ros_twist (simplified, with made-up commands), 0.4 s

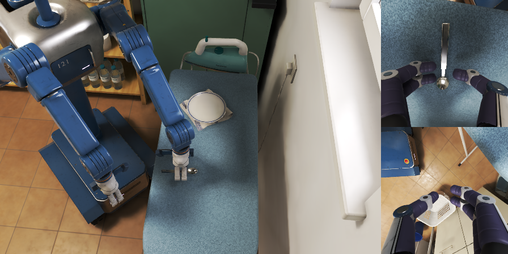R 616 -154 932, 0 0 -100, 100 0 0, 20, tips 0 -19 145, 12 18 146, -12 18 147. L 673 97 898, -1 0 -100, -76 65 1, 26, tips 0 22 129, 12 -21 131, -12 -21 131. Camera 1171 -270 2063, -44 36 -82, 64 77 0

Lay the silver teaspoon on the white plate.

right_twist: {linear: {x: 0.000, y: 0.000, z: 0.000}, angular: {x: 0.00, y: 0.00, z: 0.00}}
right_gripper: {position: 0.021}
right_thumb: {thumb_x: 0.000, thumb_y: 0.000, thumb_z: 0.000}
right_index: {index_x: 0.000, index_y: 0.000, index_z: 0.000}
right_middle: {middle_x: 0.000, middle_y: 0.000, middle_z: 0.000}
left_twist: {linear: {x: 0.000, y: -0.001, z: -0.038}, angular: {x: 0.00, y: 0.00, z: 0.00}}
left_gripper: {position: 0.026}
left_thumb: {thumb_x: 0.000, thumb_y: 0.000, thumb_z: 0.000}
left_index: {index_x: 0.000, index_y: 0.000, index_z: 0.000}
left_middle: {middle_x: 0.000, middle_y: 0.000, middle_z: 0.000}
